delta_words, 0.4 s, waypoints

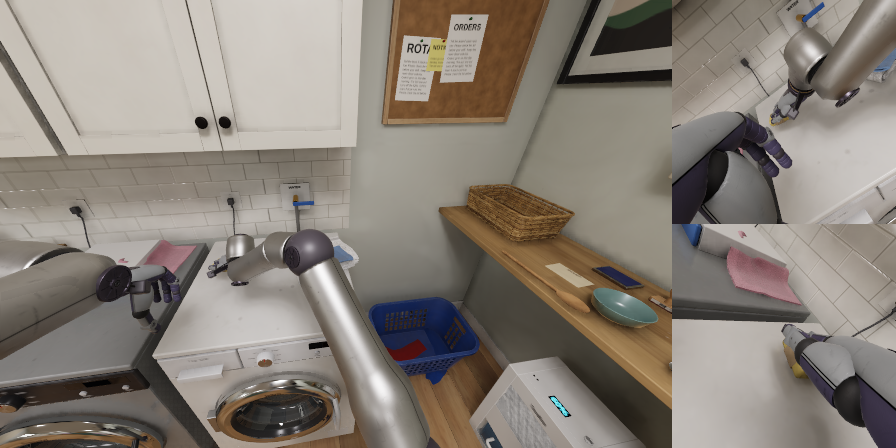R -375 594 601, -5 100 5, -68 -7 73, 34, tips 61 114 82, 33 159 106, 5 170 111, -22 160 106. L -372 406 323, 0 100 0, 16 0 -99, 61, tips 17 -13 137, 26 -89 138, 5 -90 138, -15 -90 134. Camera 619, 0 51 86, 100 0 0

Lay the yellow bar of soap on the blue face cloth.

R left 7 down 22 away 7 tipaway 0 open 1t500500500i500499500m500500500r500500500 L right 0 open 1t500500500i500500500m500499500r500500500
